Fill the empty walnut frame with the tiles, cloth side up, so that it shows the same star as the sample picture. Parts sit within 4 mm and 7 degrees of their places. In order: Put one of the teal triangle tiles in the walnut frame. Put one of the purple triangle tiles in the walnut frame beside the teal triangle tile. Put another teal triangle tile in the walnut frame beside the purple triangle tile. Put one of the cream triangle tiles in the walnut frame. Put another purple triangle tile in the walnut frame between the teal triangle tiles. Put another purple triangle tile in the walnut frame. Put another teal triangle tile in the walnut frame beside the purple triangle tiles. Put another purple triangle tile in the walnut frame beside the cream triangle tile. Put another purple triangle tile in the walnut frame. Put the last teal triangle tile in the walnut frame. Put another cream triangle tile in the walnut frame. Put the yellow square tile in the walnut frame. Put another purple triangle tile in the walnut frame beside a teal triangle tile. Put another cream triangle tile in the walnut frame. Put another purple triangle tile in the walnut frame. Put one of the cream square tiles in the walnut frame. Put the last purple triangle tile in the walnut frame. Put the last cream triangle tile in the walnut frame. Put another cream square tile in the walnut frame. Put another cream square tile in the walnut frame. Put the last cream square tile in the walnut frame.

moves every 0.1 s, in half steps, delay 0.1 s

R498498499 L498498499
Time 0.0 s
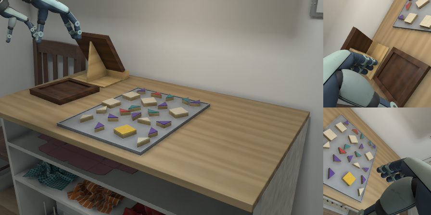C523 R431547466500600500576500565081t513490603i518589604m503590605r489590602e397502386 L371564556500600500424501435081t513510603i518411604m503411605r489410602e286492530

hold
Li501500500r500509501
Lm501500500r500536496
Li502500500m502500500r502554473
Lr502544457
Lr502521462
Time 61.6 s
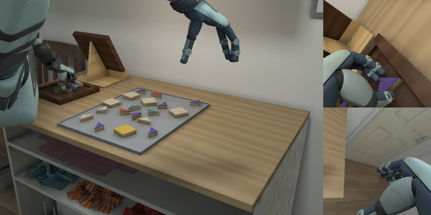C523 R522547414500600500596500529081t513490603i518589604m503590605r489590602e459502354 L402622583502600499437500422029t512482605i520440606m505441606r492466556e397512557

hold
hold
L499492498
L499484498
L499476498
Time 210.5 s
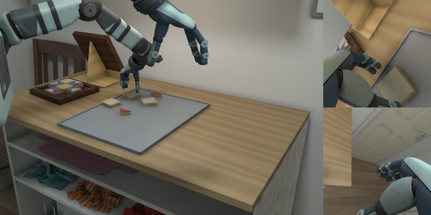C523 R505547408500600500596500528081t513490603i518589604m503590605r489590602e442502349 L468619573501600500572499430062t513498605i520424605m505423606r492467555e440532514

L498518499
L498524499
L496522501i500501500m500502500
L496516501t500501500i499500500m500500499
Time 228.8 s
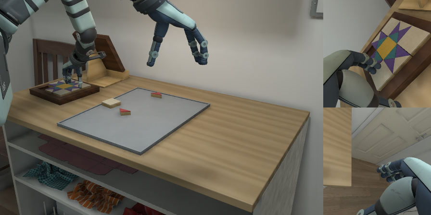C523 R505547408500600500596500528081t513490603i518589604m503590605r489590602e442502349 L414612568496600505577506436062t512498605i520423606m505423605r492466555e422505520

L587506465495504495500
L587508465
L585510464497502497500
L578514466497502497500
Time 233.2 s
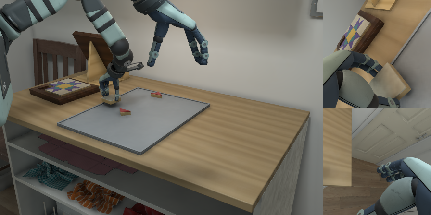C523 R505547408500600500596500528081t513490603i518589604m503590605r489590602e442502349 L450619553501600500574500433050t513494605i520431606m506432605r492466551e435515510

L429476536500498500500
L415484542500498500500
L406488546r500499499
L406490546500498500500
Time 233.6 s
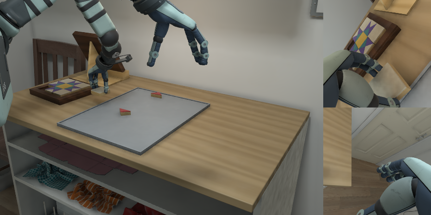C523 R505547408500600500596500528081t513490603i518589604m503590605r489590602e442502349 L437614560501600500575500434050t513494605i520431606m506432605r492466549e428508515

L406492546500496500500
L406494546
L404496545
L406498546500498500500
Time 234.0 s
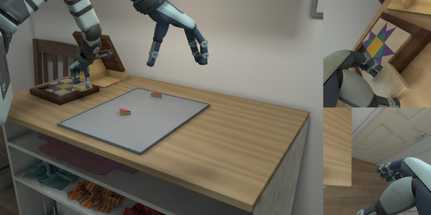C523 R505547408500600500596500528081t513490603i518589604m503590605r489590602e442502349 L417613570501600500576500435050t513494605i520431606m506432605r492465548e419504523

L406500546
L404500545500498500500
L406502544500498500500
L408504545502498501500
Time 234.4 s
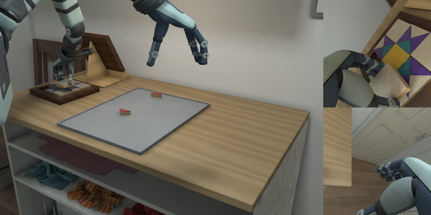C523 R505547408500600500596500528081t513490603i518589604m503590605r489590602e442502349 L397613580501600500577499436050t513494605i520431606m506432605r492465548e410503532

L413506542502498501500
L421510538
L440514529500498500500
L457514521
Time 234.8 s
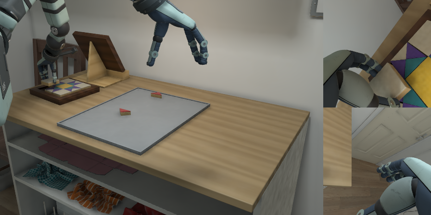C523 R505547408500600500596500528081t513490603i518589604m503590605r489590602e442502349 L379614589501600500578500437050t513494605i520431606m506432605r492465548e400505541

L477508508
hold
L501498498
L501498498
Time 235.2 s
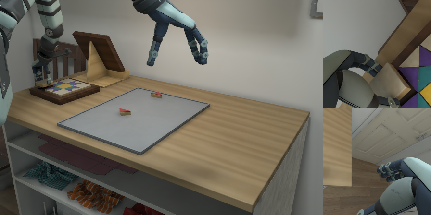C523 R505547408500600500596500528081t513490603i518589604m503590605r489590602e442502349 L373617592501600500578499438050t513494605i520431606m506432605r492465548e397507544

hold
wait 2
L499498496
hold
L501498498
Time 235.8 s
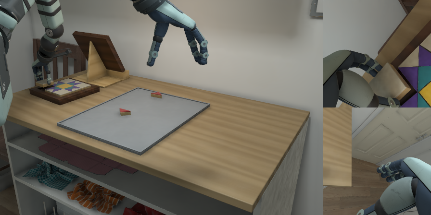C523 R505547408500600500596500528081t513490603i518589604m503590605r489590602e442502349 L373617592501600500578500438050t513494605i520431606m506432605r492465548e398507544

hold
hold
L498504499502500501500
L498508499501502502500
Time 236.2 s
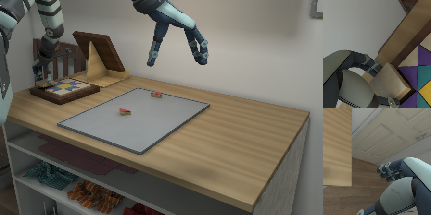C523 R505547408500600500596500528081t513490603i518589604m503590605r489590602e442502349 L374617592501600500578500438050t513494605i520431606m506432605r492465548e398507544

L499512498
L499510498
L501506498
L502504499
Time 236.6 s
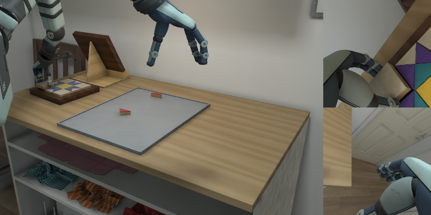C523 R505547408500600500596500528081t513490603i518589604m503590605r489590602e442502349 L374619592500600501578501437050t513494605i520431606m506432605r492465548e399509545

L505502497
L506500500
L502500501497500495500
L498502499494500492500
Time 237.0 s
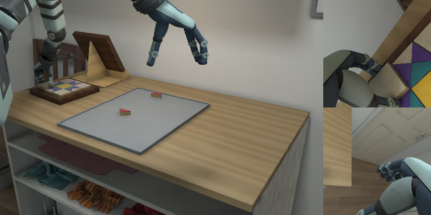C523 R505547408500600500596500528081t513490603i518589604m503590605r489590602e442502349 L375620592500600501578501437050t513494605i520431606m506432605r492465548e400510545

L496502501493500490500
L496502501493500490500t499494500m500503500r500499500
L496502501495500490500t500498500i500501500m500501500r500499500
L498500499495500495500t500501500i500499500m500499500r500501500
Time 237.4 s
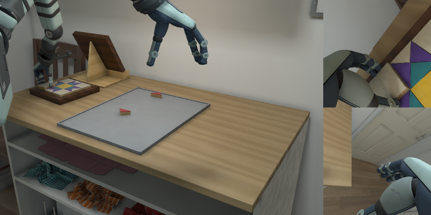C523 R505547408500600500596500528081t513490603i518589604m503590605r489590602e442502349 L375620592505600497578494437050t513494605i520431606m506432605r492465548e395509546

L498498499497500497500r500501500
Lt500501500i500499500m500499500
Lt500501500i500498500m500499500
Lt500503500i500497500m500497500
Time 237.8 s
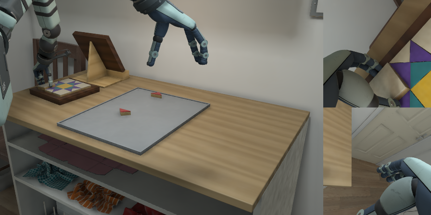C523 R505547408500600500596500528081t513490603i518589604m503590605r489590602e442502349 L375621593509599493577489437053t513495605i520430606m506430606r492465548e393508547

Li500495500m500495500r500500502
Lt500501500r500501504
Lr500501505
L499492498r500500504
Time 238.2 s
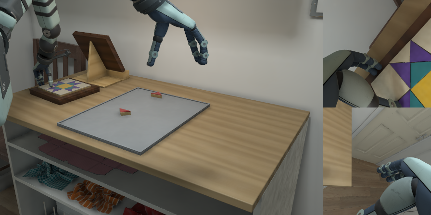C523 R505547408500600500596500528081t513490603i518589604m503590605r489590602e442502349 L375620593509599494577489437059t513497605i520426606m506427606r492465549e393508547

L499484498r500500503
L498478499r500500502
L501472498m500499500
L517460499501500502500r500500501
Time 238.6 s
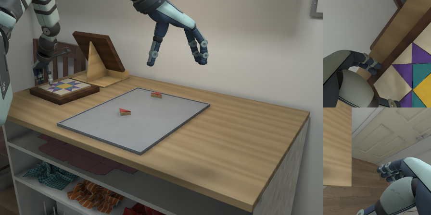C523 R505547408500600500596500528081t513490603i518589604m503590605r489590602e442502349 L375618593509599494577489437060t513497605i520425606m506425606r492466555e392506545

L537446502505500505500
L562440507507500506500
L585440510507500506500
L597446511505500505500
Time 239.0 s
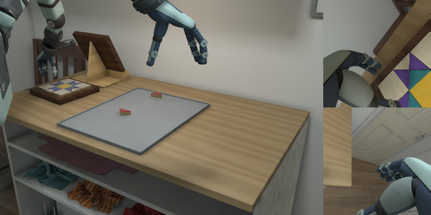C523 R505547408500600500596500528081t513490603i518589604m503590605r489590602e442502349 L382608594506600496577493437060t513497605i520425606m506424606r492466555e397501538

L599452512503500505500
L594460512503500505500
L590464511503500503500
L574472509503500503500
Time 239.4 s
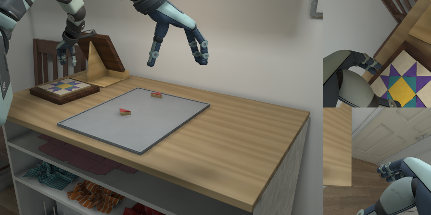C523 R505547408500600500596500528081t513490603i518589604m503590605r489590602e442502349 L403598596502600499578498437060t513497605i520425606m506424606r492466556e408500530

L554480507
L526490503
hold
L498498499
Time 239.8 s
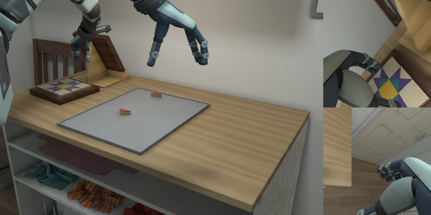C523 R505547408500600500596500528081t513490603i518589604m503590605r489590602e442502349 L415593598500600501578500437060t513497605i520425606m506424606r492466556e414503528

hold
hold
hold
hold
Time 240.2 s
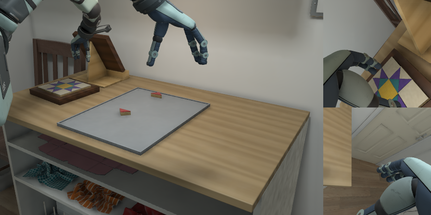C523 R505547408500600500596500528081t513490603i518589604m503590605r489590602e442502349 L415593598501600501578500437060t513497605i520425606m506424606r492466556e414503527

hold
hold
hold
hold
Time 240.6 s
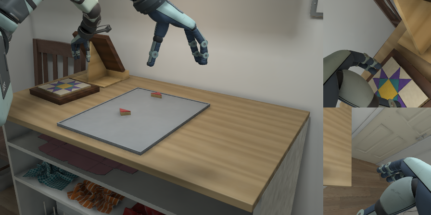C523 R505547408500600500596500528081t513490603i518589604m503590605r489590602e442502349 L415593598501600501578500437060t513497605i520425606m506424606r492466556e414503527

hold
hold
hold
hold
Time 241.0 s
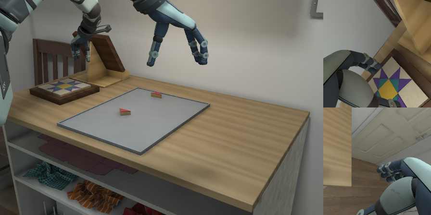C523 R505547408500600500596500528081t513490603i518589604m503590605r489590602e442502349 L415593598501600501578500437060t513497605i520425606m506424606r492466556e414503527

done
